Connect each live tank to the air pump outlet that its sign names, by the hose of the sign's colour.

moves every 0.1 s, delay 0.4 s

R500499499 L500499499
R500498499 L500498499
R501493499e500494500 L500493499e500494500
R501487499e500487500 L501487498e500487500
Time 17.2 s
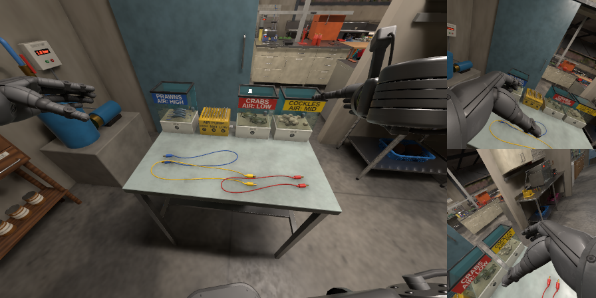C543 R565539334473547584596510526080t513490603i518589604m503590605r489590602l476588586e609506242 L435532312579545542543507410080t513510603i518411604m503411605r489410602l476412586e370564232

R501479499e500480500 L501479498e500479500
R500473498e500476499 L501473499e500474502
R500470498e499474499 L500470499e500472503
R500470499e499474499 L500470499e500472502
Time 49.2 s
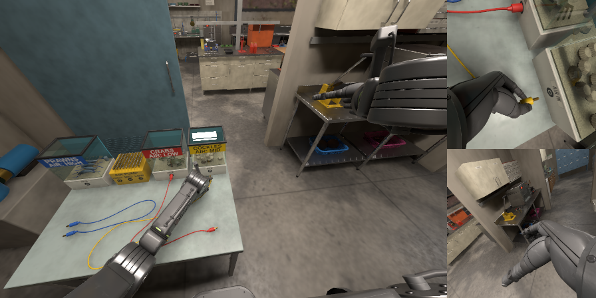C544 R565539333473547584596510526080t513490603i518589604m503590605r489590602l476588586e609506242 L481661360554551566565424506003t515473605i515451606m506462553r491464547l482465542e442620265

L499499499t501493498i500507498l500500501
Lt500493498m500500501r500500501
Lt499493498l500501501
hold
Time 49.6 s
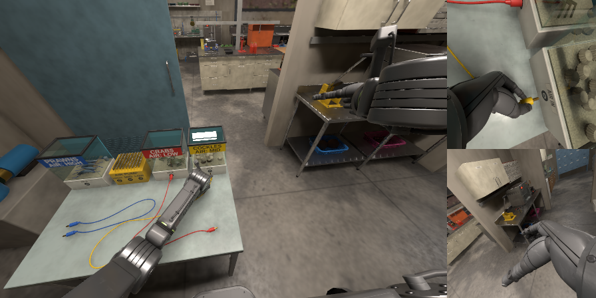C544 R565539333473547584596510526080t513490603i518589604m503590605r489590602l476588586e609506242 L481662363552551568564423508003t516473605i514451606m506462553r491464547l482465542e443619266

hold
hold
hold
L498499499
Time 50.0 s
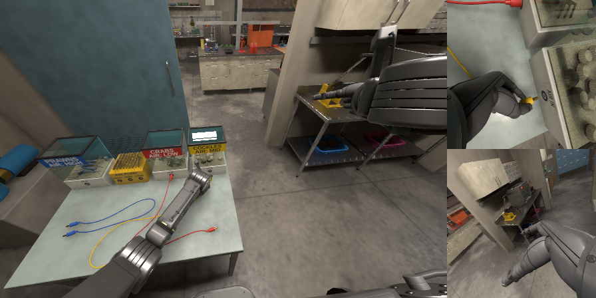C544 R565539333473547584596510526080t513490603i518589604m503590605r489590602l476588586e609506242 L481662363552551568564423508004t516473604i513450606m506462554r492464548l481465543e443619267

hold
hold
hold
L498499501
L498498503
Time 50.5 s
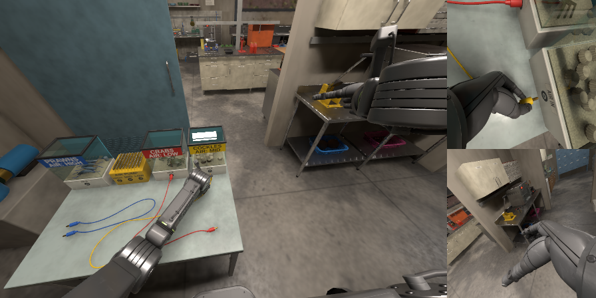C544 R565539333473547584596510526080t513490603i518589604m503590605r489590602l476588586e609506242 L481662363552551568564423508004t516472604i513450606m506462554r492464548l481466544e443619267

L498497505
L498497506
L498498505
L498499505
L499499504
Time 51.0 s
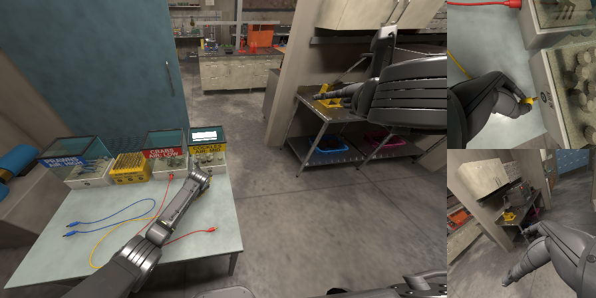C544 R565539333473547584596510526080t513490603i518589604m503590605r489590602l476588586e609506242 L480662364552551568564423508004t516472604i513450606m506462554r492464548l481466544e443618267

L499499503
hold
hold
hold
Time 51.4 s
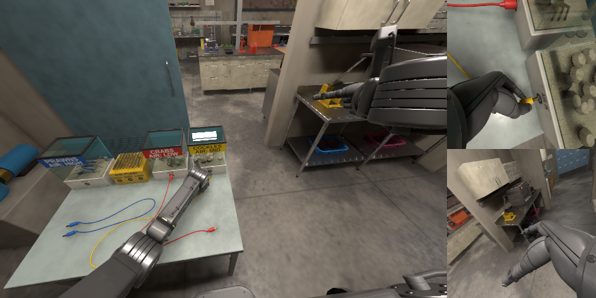C544 R565539333473547584596510526080t513490603i518589604m503590605r489590602l476588586e609506242 L480661366552551568564423508004t515472604i513450606m506462554r492464548l481466544e444617269

L499499501501500500500t500492498i502511496m500501501r500500501l501500501
L499499503t500488497i502514495r500501500l501500500
L499498504t500488496m500500499r500500499
L499498505t501487496l500499499
L499498505t502484494i503517493
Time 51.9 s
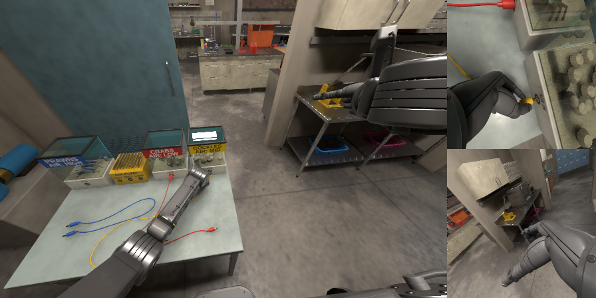C544 R565539333473547584596510526080t513490603i518589604m503590605r489590602l476588586e609506242 L480661367552551568564423508004t515472604i513450606m506462554r492464548l481466544e444617270

L499499504t503482494i504520492
Lt503480492i504522490
Lt504477491i505524488
Lt504475489i506527486
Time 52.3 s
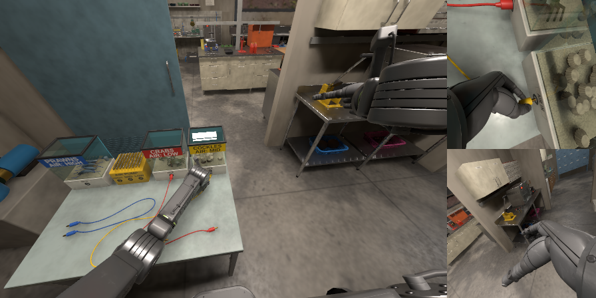C543 R565539334473546584596510526080t513490603i518589604m503590605r489590602l476588586e609506242 L480661369552551568564423508003t514472604i513450606m506463553r492464548l482465543e445616271

Lt504474488i506527485
hold
Lt502480492i504521490
L499499499t500493498i501507498
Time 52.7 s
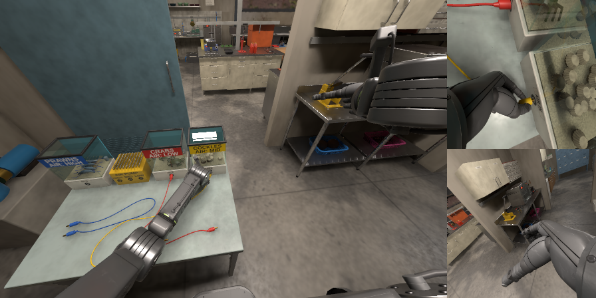C543 R565539334473547584596510526080t513490603i518589604m503590605r489590602l476588586e609506242 L480661369552551568564423508002t514472604i513451605m506462553r492464547l482465543e445616271

L499500497t500501500i500499500
Lt500501500i500499500
L499501496501500500500t500502500i500499500
L500501493504496501500t500502500i500498500
L502502489507491501500t500503500i500497500
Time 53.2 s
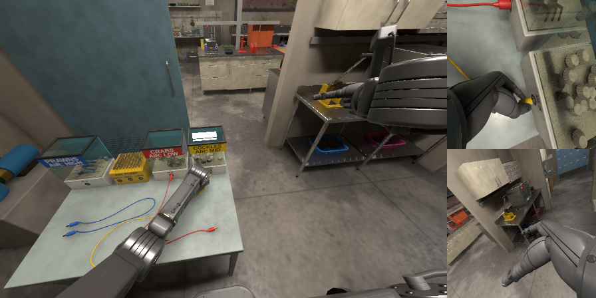C544 R565539334473547584596510526080t513490603i518589604m503590605r489590602l476588586e609506242 L480661369552551569564423508004t514473605i513449606m506462553r492464547l482465543e445616271

L504502486510487501500
L504502486510487501500t500501500m500500501r500500501l500500501e507511483
L503501490508491501500t499500500m500501504l500502502
Lm500500505r500502505l501503503
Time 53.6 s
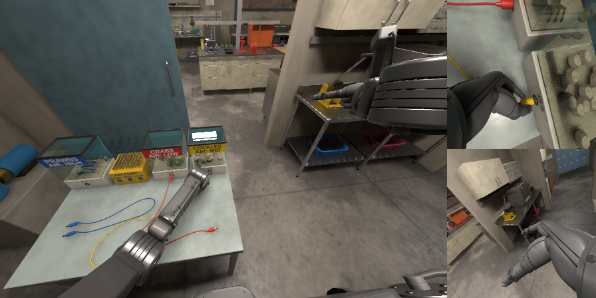C544 R565539333473547584596510526080t513490603i518589604m503590605r489590602l476588586e609506242 L480662367549548573564424508008t515476605i513447606m506463553r492464547l482465543e445618268

Lr500501504l500501503
Lt499500500m500500502r500500502l500500503
Lm499500502r500500502l501501502
Lt499496500i500504500m499501504r500501504l501500503
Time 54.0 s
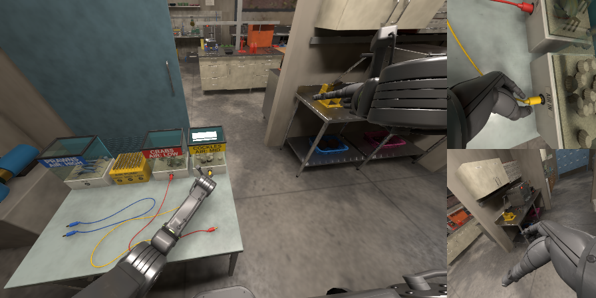C543 R565540333473547584596510526080t513490603i518589604m503590605r489590602l476588586e609506242 L481662364539541582564424508010t514477605i513445606m506463557r492465550l482467545e447621263

L499499499t499494500i500506500
Lt500494500i501506500
L498499499t500494500i501507500
Lt500495500i500506500
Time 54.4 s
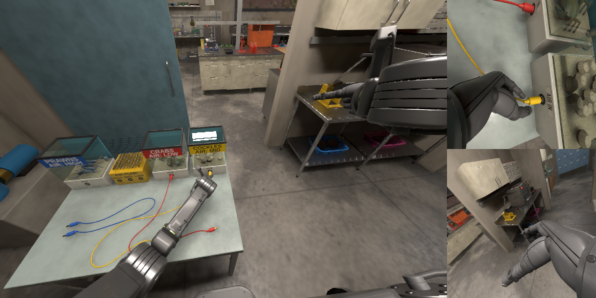C544 R565540333473547584596510526080t513490603i518589604m503590605r489590602l476588586e609506242 L481662364539541582564424508008t513476605i513446606m505463560r492466554l482468549e447621263

Lt500494500i500507499
L499499499t501495498i501506498
Lt501489496i502512496m500499498r500500498l500500499
Lm501500497l500500498
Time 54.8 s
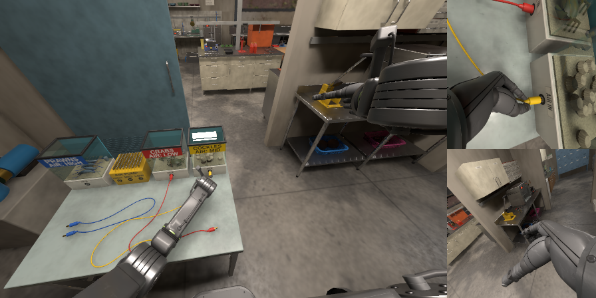C544 R565540333473547584596510526080t513490603i518589604m503590605r489590602l476588586e609506242 L481662364539541582564424508000t512470605i514453606m505464562r492466556l482467550e447621263

L499498501t501489497r500500497
L499498502i502511496m500500497l500500498
L499498504r500500498l501500498
L500498506t502488496i502512496m500500497r500500498e498495509
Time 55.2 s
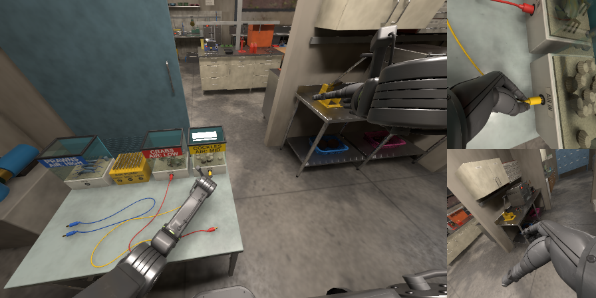C544 R565540333473547584596510526080t513490603i518589604m503590605r489590602l476588586e609506242 L481662364539541582564424508000t512469605i514455606m505463560r492466554l482467549e447621263

L500498508t502487496i502513495r500500498l500500498
L499498509t503486495i503515494m500500497r500500498
L499498510t503485495i503516494r500500498l500500498
L499497511m500500498r500500498l500499498e500492511
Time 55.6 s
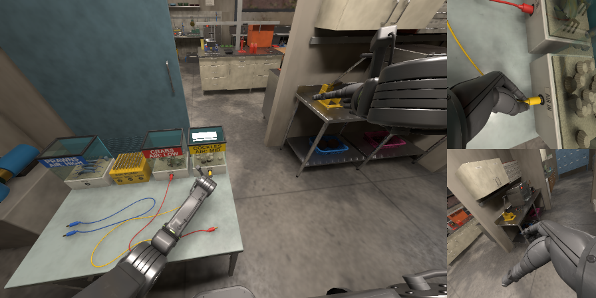C543 R565539334473546584596510526080t513490603i518589604m503590605r489590602l476588586e609506243 L481662365539541582564424508000t511468605i514455606m505463557r492466552l483467547e447621265

L499496513m500499498r500499498e499491512
L498498513
hold
hold
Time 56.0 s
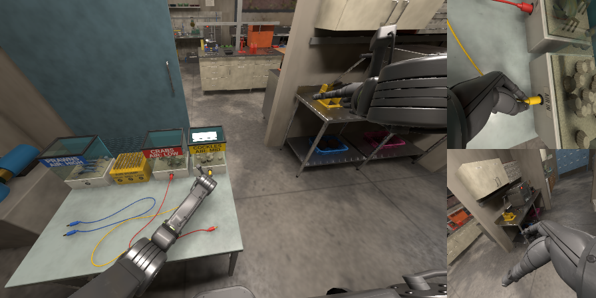C543 R565539334473546584596510526080t513490603i518589604m503590605r489590602l476588586e608506243 L481662367539542582564424508000t510467605i514455606m505463554r492467549l482466544e446619268

Lr499499499l500499499
hold
hold
L498498502t504489496i503514495m500500501
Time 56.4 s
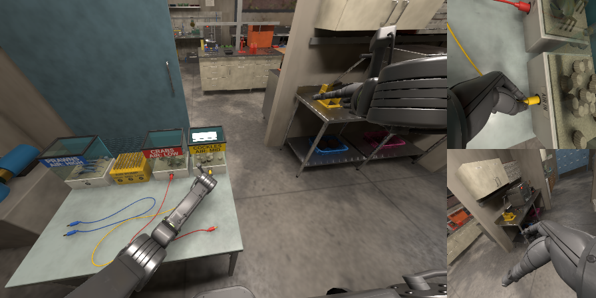C543 R565539334473546584596510526080t513490603i518589604m503590605r489590602l476588586e608506243 L481662368539542582564424509000t510467605i514454606m505462553r492466548l482466543e446618269

L498497495t504498498i501503498m500501504r500501502l500500501
L496492489501502500500t503509500i499492499m500502507r500501505l501502504
L494486482500504501500t501512500i498488499m500500505r500501507l501502506
L494483475499510503500t500512500i498488499m500500505
L496482472498515505500t500506500i499493500m500499503r500500504l500501503
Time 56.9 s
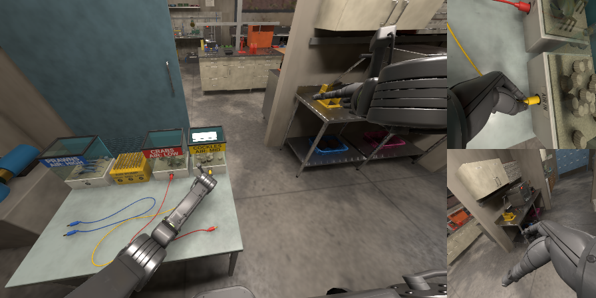C543 R565539334473546584596510526080t513490603i518589604m503590605r489590602l476588586e608506243 L481662367539542582564424508000t511467605i515454606m505462553r491465547l481465543e445619268

L498483472498519507500i499498500m500500502e470503489
L500485472498521508500i500501500m500500501l500500501e469500491
L501488471498522508500
L502491470499522509500
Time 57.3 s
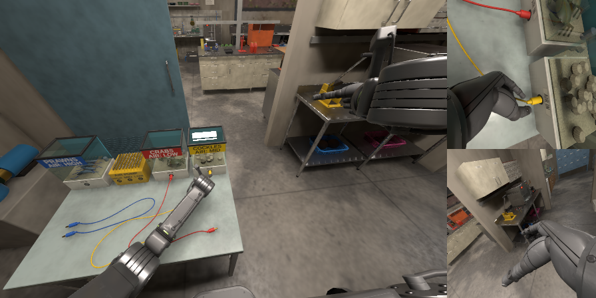C544 R565540333473547584596510526080t513490603i518589604m503590605r489590602l476588586e609506241 L480658360544543579566425504014t512479604i513442605m505463561r491466554l482467549e439622261

L502493469500522509500
L502495468500522510500
L502496468500521511500
L502497469501521511500e476494493
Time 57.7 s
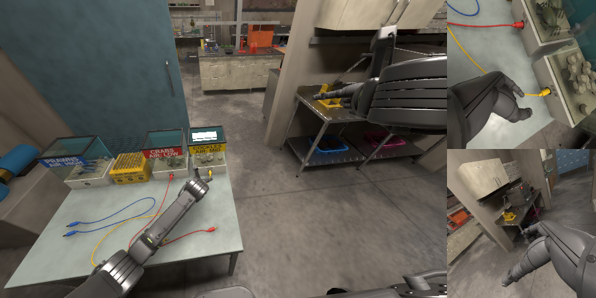C544 R565540334473547584596510526080t513490603i518589604m503590605r489590602l476588586e609506242 L480653350557550565572431489015t512480604i513441605m505463562r491466556l482467550e428622257

L503498469502520511500e476494494
L503498470503520511500
L503499470504520511500
L503499470504520512500
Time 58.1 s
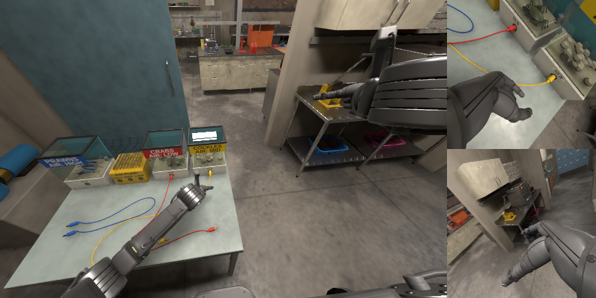C543 R565539334473547584596510526080t513490603i518589604m503590605r489590602l476588586e609506242 L482651339565558549575441470015t512480604i513441605m505463562r491466556l482467550e420621254

L503499469505519512500
L503499469506519512500
L503500470507519511500
L504501470507519511500e484493492
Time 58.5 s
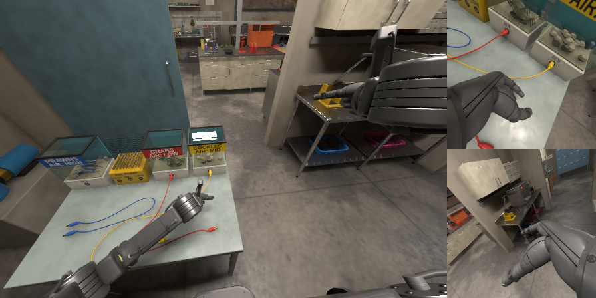C544 R565539334473547584596510526080t513490603i518589604m503590605r489590602l476588586e609506242 L483651328567565535573453450015t512480604i513441605m505463562r491466556l482467550e413619251

L503503470508518511500e485493492
L503505470509518511500
L503507471510517511500
L504509472511517510500
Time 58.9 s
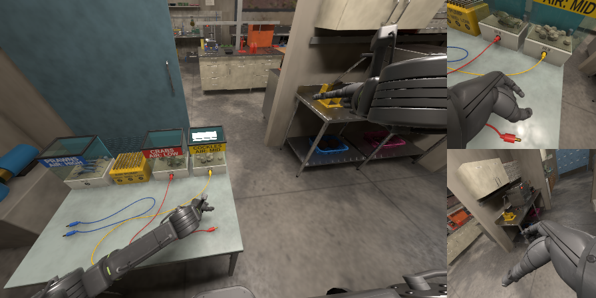C543 R565539334473547584596510526080t513490603i518589604m503590605r489590602l476588586e609506242 L484651317564573525564468431015t512480604i513441605m505463562r491466556l482467550e407617248

L503512474512517509500
L503514476512516509500
L502516482510513507500
L501515488508510505500
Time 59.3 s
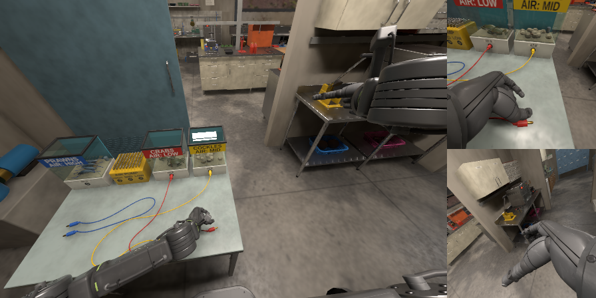C543 R565539334473547584596510526080t513490603i518589604m503590605r489590602l476588586e609506242 L485654307558579521551485415015t512480604i513441605m505463562r491466556l482467550e403616244

L500511494
hold
L500501498
hold
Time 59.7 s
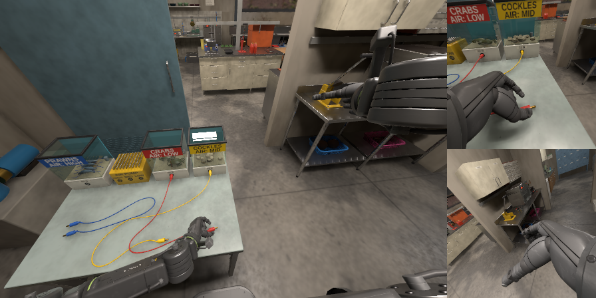C543 R565539334473547584596510526080t513490603i518589604m503590605r489590602l476588586e609506242 L486659300554582521535501406015t512480604i513441605m505463562r491466556l482467550e401616239

hold
L498505505e500499506
L497510511e502499508
L497516513e503500507
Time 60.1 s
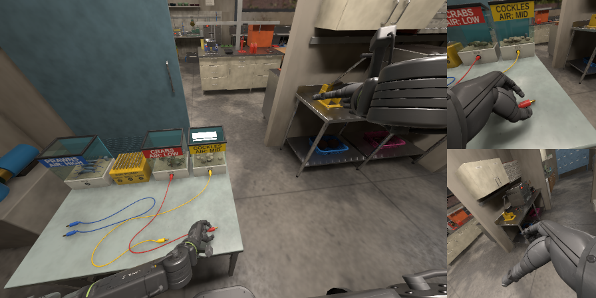C543 R565539334473547584596510526080t513490603i518589604m503590605r489590602l476588586e609506242 L486661299553582522532504405015t512480604i513441605m505463562r491466556l482467550e401616238

L497517510
L498516504
L499513501
L500508499
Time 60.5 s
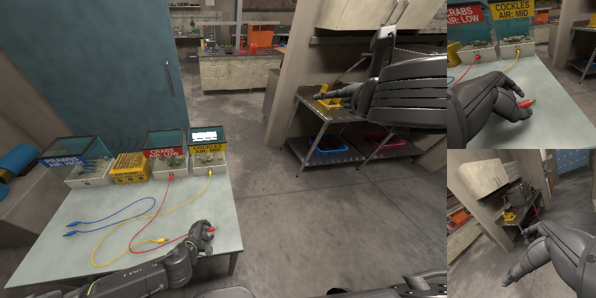C543 R565539334473547584596510526080t513490603i518589604m503590605r489590602l476588586e609506243 L486663301553582522532504405015t512480604i513441605m505463562r491466556l482467550e401616240

hold
hold
hold
Lt499499500i500503500
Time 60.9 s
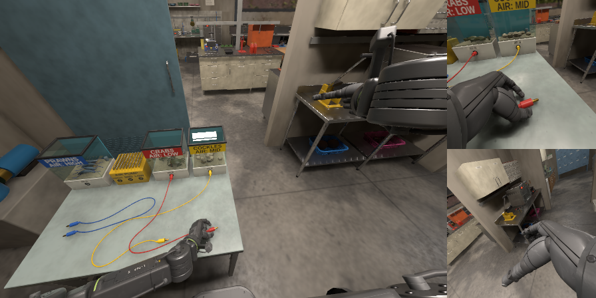C543 R565540334473547584596510526080t513490603i518589604m503590605r489590602l476588586e609506242 L485669303553582522532504405014t513480604i513441605m505463562r491466556l482467550e403617240

Lt499497500i500505500
Li500505500
Lt498496500i500505500
L499501499t498496500i500505500
Lt498496500i500505500
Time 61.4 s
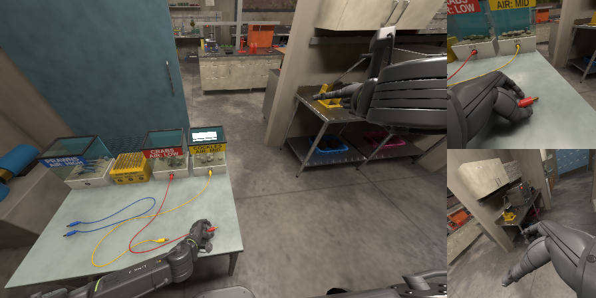C543 R565540334473547584596510526080t513490603i518589604m503590605r489590602l476588586e609506243 L485669303554582522532504405013t514479604i513443605m505463562r491466556l482467550e403617240

Lt498496500i501506500
Lt498495500i500503500
Lt498496499i501504499r500500499
Lt499490497i502509496m500500498r500500498l500500499
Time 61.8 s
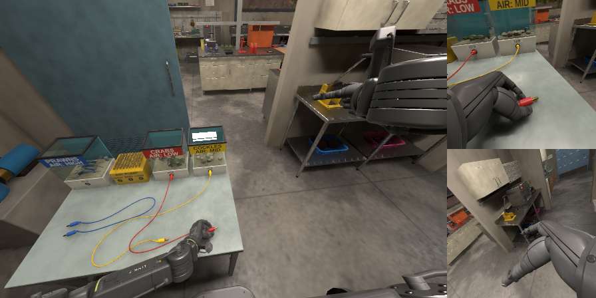C543 R565540334473547584596510526080t513490603i518589604m503590605r489590602l476588586e609506243 L485669303554582522532504405007t515476605i513449606m505463562r491466556l482467550e403617240

Lt499485495i503515494m500500497r500500497l501500498
Lt499484495i502514494
L499499500i502515494m500500497r500500498l501499498
L498491500500499500500r500500498l501500498
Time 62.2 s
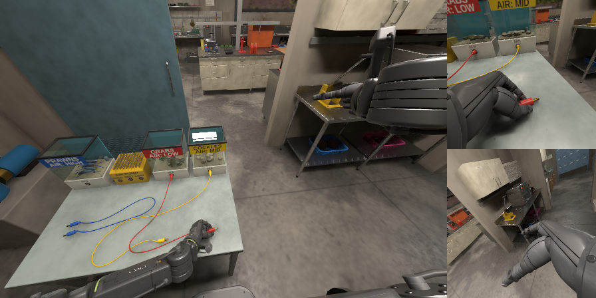C543 R565540334473547584596510526080t513490603i518589604m503590605r489590602l476588586e609506243 L485669303554582522532504405005t515475605i513451606m505463562r491466555l482467550e403617240

L496481500499497500500m500500497r500500498l500500498
L489468500497493499500t500489497i501510497r500500498l500500498e489491503
L482459500494489497500t501492498i500506498m500500497r500500498l500500498e485488504
L474452501492485496500i500507498r500499498l500499498e481484503
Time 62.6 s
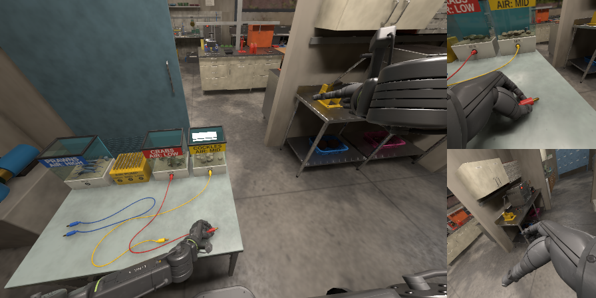C543 R565540334473547584596510526080t513490603i518589604m503590605r489590602l476588586e609506243 L485669303553582522532504405004t515475605i514452605m505463558r491466552l482467547e402617240

L468450503491483495500t502490497i502509497r500499498e480483502
L461458511491481495500t502489497i502511496m500499498l500499499e480481503
L455469520492481494500t501487496i502513495r500499498l500499499e480480504
L449479523493481494500t501486496i502514495e477476500
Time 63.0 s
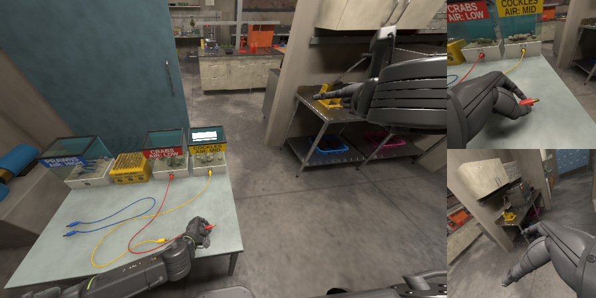C543 R565539334473547584596510526080t513490603i518589604m503590605r489590602l476588586e609506242 L481658303553582523541499409004t513475605i513452606m505463555r492466550l482467545e398613241

L443484520493482494500t501484495i503515494r500499499
L438487513494482494500t501487496i502513495
L436489506495482494500t501492498i501508497
L436489501496482494500t500493498i500507497
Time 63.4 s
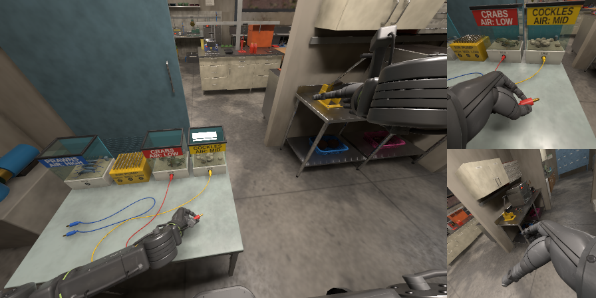C543 R565539334473547584596510526080t513490603i518589604m503590605r489590602l476588586e609506242 L467644308553581526560486421004t514474605i513452606m505462553r492465548l482465543e390606242

L436488498496482494500m500500501r500500501e472457478
L437486495496481493500t500493498i501507498l500500501e474452477
L438486494496481493500
L439492500497481493500
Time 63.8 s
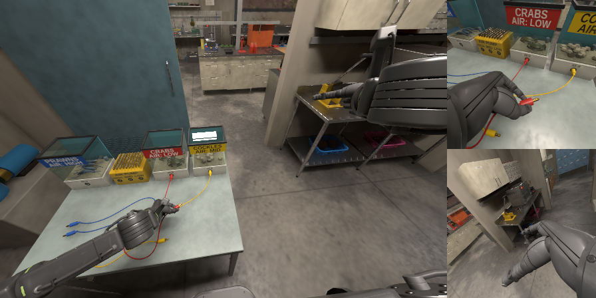C543 R565539334473547584596510526080t513490603i518589604m503590605r489590602l476588586e609506242 L446640313553579532574476437004t515474605i513452606m506462553r492464547l482465543e380594235

L440501510497481494500
L446512522498481494500
L454521532499481494500t501492498i502509497m500501501
L464530539499481495500t501491497i502510496
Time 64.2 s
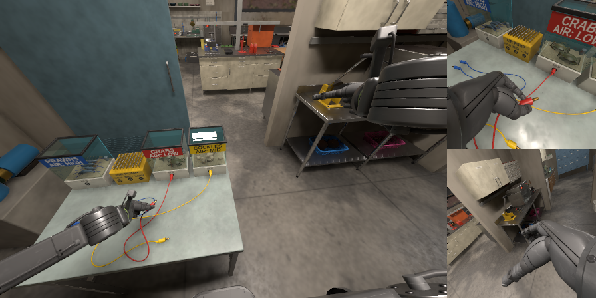C543 R565539334473547584596510526080t513490603i518589604m503590605r489590602l476588586e609506242 L423635312552576540583466456005t514474604i513451606m506462554r492464548l481465544e372578228

L472535542499481495500t501489497i502511496m500500499r500500499l501500499
L479539544500481496500t501487496i502512495
L482539544500481496500t501486496i502513495l500500499e528541537
L484537544500481496500t501485495i502515494r500499499e530535540
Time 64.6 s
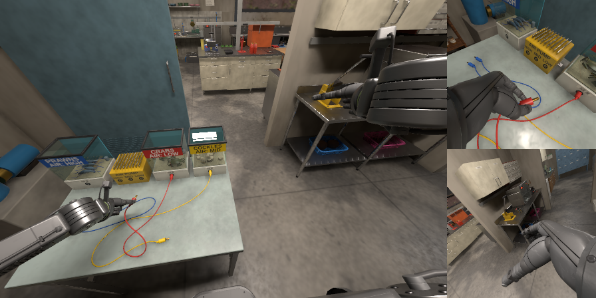C543 R565540334473547584596510526080t513490603i518589604m503590605r489590602l476588586e609506243 L405640321547573549588458477004t515474605i514451606m506463554r492464548l481465544e374581230

L486533542500483497500
L490524536501487498500
L494515529501491499500
L498507518
